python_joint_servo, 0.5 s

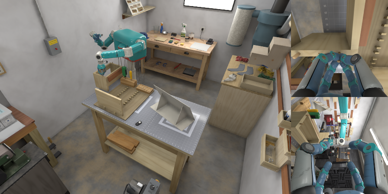R joints 11 44 24 133 126 -69 16, 303 -228 1382, 15 99 -1, 72 -10 69, 55, tips 0 -35 123, 34 0 123, 0 34 123, -34 0 123. L joints 91 48 -87 78 101 -81 18, 543 213 1180, 1 -1 -100, -88 48 -1, 2, tips 0 6 123, 7 0 122, 0 -9 123, -7 0 122. Torso joints 650. Base. Camera 1223 1672 2123, -52 -58 -63, -75 67 0
right.servo_j([0.188, 0.762, 0.416, 2.323, 2.203, -1.210, 0.279])
right.gripper.move(0.055)
right.move_thumb(0.000, -0.035, 0.123)
right.move_index(0.034, 0.000, 0.123)
right.move_middle(0.000, 0.034, 0.123)
right.move_ring(-0.034, 0.000, 0.123)
left.servo_j([1.584, 0.834, -1.510, 1.357, 1.770, -1.410, 0.316])
left.gripper.move(0.002)
left.move_thumb(0.000, 0.006, 0.123)
left.move_index(0.007, 0.000, 0.122)
left.move_middle(0.000, -0.009, 0.123)
left.move_ring(-0.007, 0.000, 0.122)
torso.move(0.650)
base.move(0.000, 0.000, 0.000)

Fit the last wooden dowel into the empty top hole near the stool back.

right.servo_j([0.190, 0.762, 0.413, 2.320, 2.202, -1.210, 0.278])
right.gripper.move(0.056)
left.servo_j([1.563, 0.822, -1.514, 1.345, 1.756, -1.393, 0.311])
left.gripper.move(0.000)
left.move_thumb(0.000, -0.011, 0.112)
left.move_index(-0.016, -0.003, 0.105)
left.move_middle(0.000, 0.017, 0.105)
left.move_ring(0.016, -0.003, 0.105)
